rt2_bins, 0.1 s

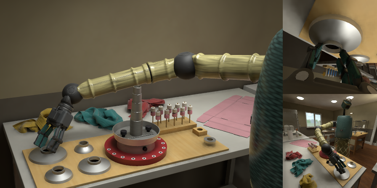R 930 162 59, -1 69 -72, -100 -1 1, 54. Base. Camera -53 1019 715, 51 -79 -33, -84 -55 3

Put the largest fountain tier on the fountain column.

0 125 125 138 128 128 128 155 128 128 128
